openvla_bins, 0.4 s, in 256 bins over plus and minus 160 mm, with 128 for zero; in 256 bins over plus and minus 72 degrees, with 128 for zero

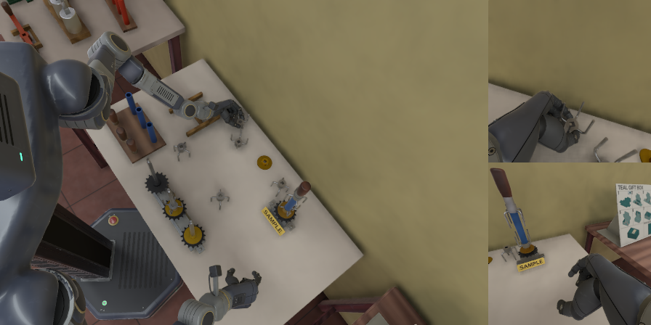R -2 326 1032, -2 -19 98, 99 15 5, 32, tips 15 14 124, 15 79 126, 7 44 75, -10 40 67, -21 39 60. L -17 -159 1352, 62 58 53, -43 82 -39, 12, tips 15 -27 124, 15 -64 125, 7 -44 71, -10 -40 63, -21 -40 56. Base. Camera 1946, 10 -38 -92

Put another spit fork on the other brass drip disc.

128 128 128 128 128 128 85 128 128 128 128 128 128 128 128 128 128 128 128 128 128 128 128 127 126 128 128 128 0 128 128 128 128 128 128 128 128 126 128 128 126 128 128 127 128 128 128
